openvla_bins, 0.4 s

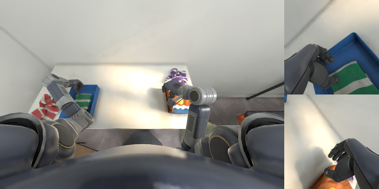R 147 -4 571, -4 40 92, -42 -84 34, 30, tips 15 24 124, 21 69 126, 4 69 126, -13 70 121, -27 72 109. L -498 -34 767, 0 63 78, 0 78 -63, 38, tips 15 -20 124, 21 -73 125, 4 -73 125, -13 -73 121, -27 -76 109. Base. Head 0 62. Camera 746, 0 -47 -88

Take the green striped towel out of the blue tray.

128 128 128 128 128 128 81 128 128 128 128 128 128 128 128 128 128 128 128 128 128 128 128 128 122 131 128 128 101 128 128 128 128 128 128 128 128 128 128 128 128 128 128 128 128 128 128 128 128
